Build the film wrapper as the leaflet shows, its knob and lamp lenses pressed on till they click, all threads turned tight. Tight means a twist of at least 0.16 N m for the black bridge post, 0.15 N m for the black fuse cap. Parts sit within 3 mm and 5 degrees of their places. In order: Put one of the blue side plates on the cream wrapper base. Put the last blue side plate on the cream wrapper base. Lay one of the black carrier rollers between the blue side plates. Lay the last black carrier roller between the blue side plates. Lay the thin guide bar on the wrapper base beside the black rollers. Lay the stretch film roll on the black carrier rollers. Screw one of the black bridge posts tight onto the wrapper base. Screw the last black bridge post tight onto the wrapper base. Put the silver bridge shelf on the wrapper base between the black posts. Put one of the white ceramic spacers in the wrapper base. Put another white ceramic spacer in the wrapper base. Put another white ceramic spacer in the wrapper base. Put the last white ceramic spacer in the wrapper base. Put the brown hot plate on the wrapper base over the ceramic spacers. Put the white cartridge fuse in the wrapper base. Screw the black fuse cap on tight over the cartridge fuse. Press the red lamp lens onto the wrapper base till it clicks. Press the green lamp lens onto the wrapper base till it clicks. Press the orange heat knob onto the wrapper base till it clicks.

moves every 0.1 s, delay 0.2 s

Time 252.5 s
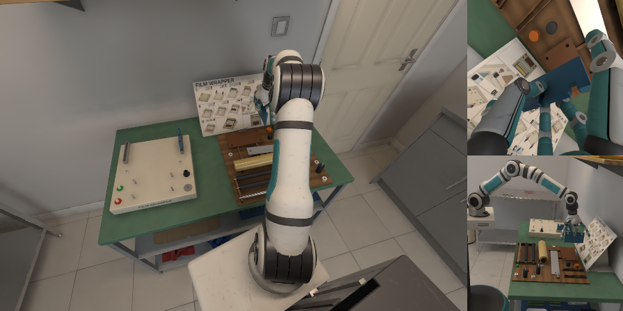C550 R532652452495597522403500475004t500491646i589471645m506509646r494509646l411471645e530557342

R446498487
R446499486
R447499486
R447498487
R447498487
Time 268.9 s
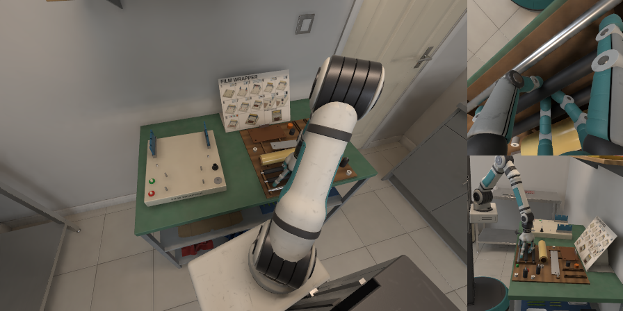C550 R569696383499600504474496597021t500481646i603466638m510515646r490515646l397467637e548548329

R499498499i496502502l507502504
Ri495502503l507502504
hold
Ri495501502m493485491r507486492l504501502
hold
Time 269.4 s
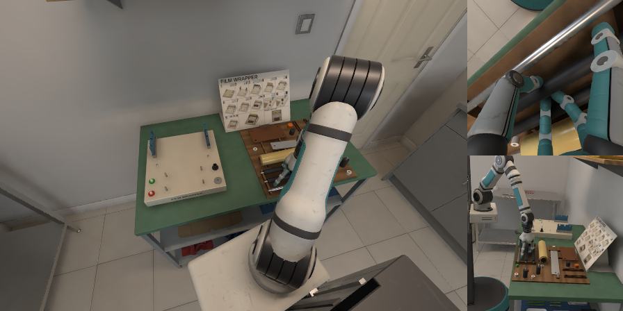C550 R569696383499600504474496597021t500481646i596469642m510515646r490515646l407470643e548548329

hold
R499485499i498501501
R499471499
R500460499
R500455499501500500500
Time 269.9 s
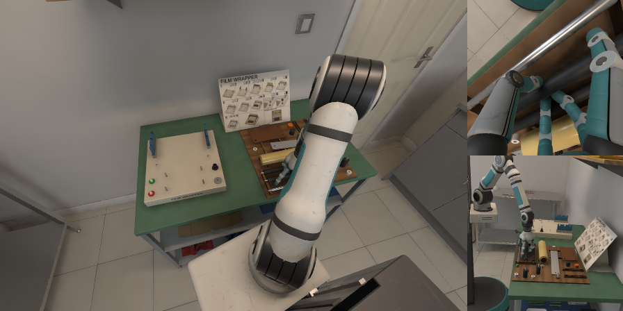C550 R569692383499600504474496597021t500481646i590470644m510515646r490515646l411471645e547547328

R498449500503500500500
R494447501503500501500
R480456507503500501500
R465469513504501501500m494484491r506486492
R453484517504500501500
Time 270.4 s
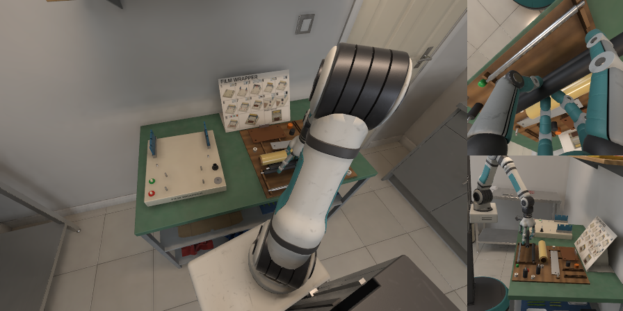C550 R567667384498600508474492596020t500481646i589471645m510515646r490515646l411471645e540537312

R449494519503500501500
R449498520503500501500
R449499521504500502500
R449499520504500502500
R449499520503500501500
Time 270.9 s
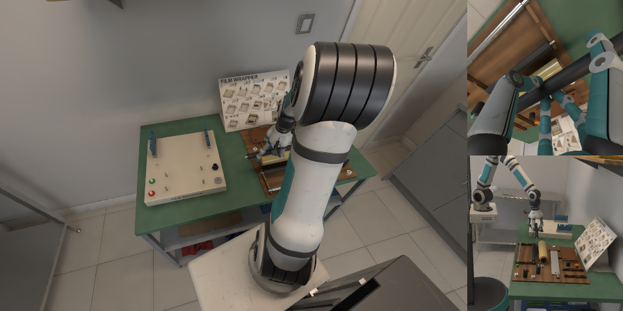C550 R542662394497599514475486596020t500481646i589471645m510514646r490515646l411471645e532534308

R448499520503500501500
R448499519504500502500r505486492
R449499519504500502500
R449499520504500502500
R449499520504500501500
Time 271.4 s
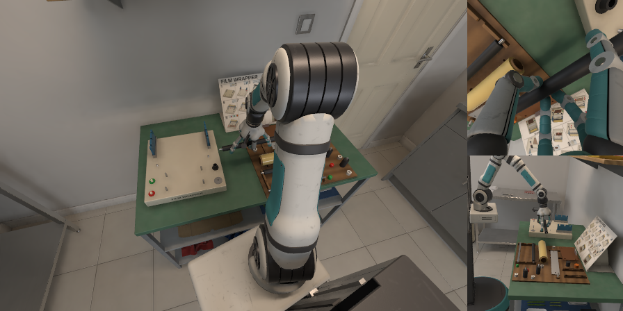C550 R514662405496598520476480595020t500481646i589471645m510514646r490515646l411471645e525536313

R449498520504500501500
R449498519503500502500
R449499519503500502500
R450499520504500501500
R450498520504500501500
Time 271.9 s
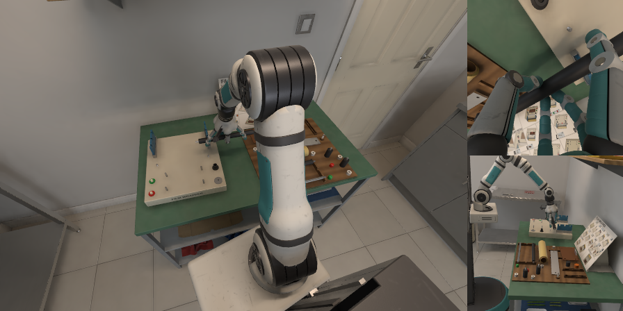C550 R486662416494597525477474594020t500480646i589471645m510514646r490515646l411471645e515541320

R449498519504501502500t500519489m495484492r504486493
R449499519504500502500
R450499519504500501500
R450498520504500501500
R450498520503500501500
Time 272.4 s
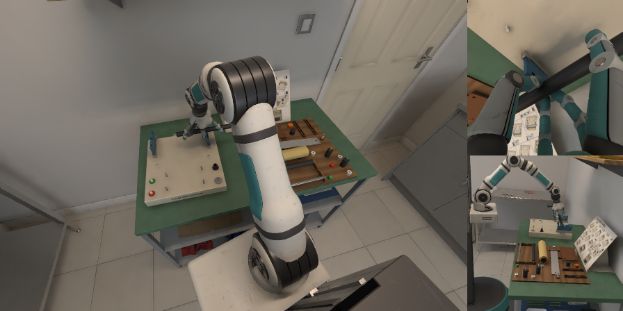C550 R458662427493595531477468592020t500480646i589471645m510514646r489514646l411471645e504548328

R450498519503500502500
R451500519504500502500
R455503517504500501500
R470512512504500501500
R485518506
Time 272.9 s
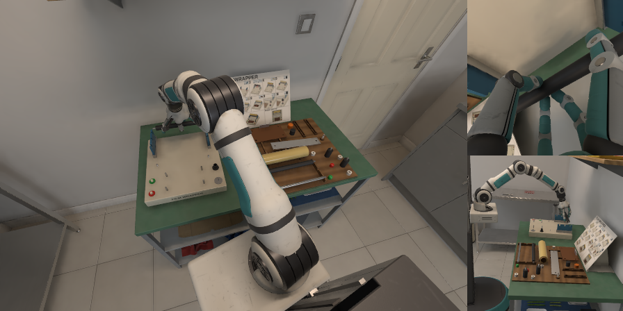C550 R431662437491593537479462590020t500480646i589471645m510514646r489514646l411471645e490561336

R497513502
hold
R502498499501500501500
hold
hold
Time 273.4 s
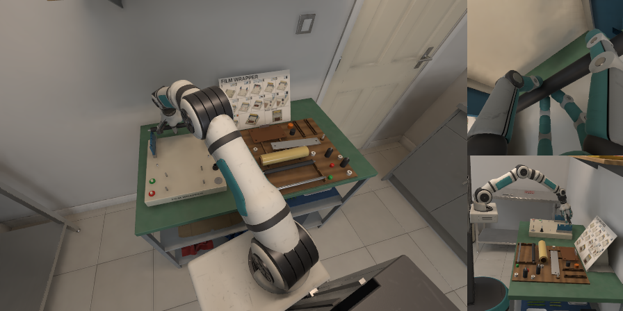C550 R425668440491591539479460589020t500480646i589471645m510514646r489514646l411471645e485569339

Rm496484491
hold
hold
R503498500
hold
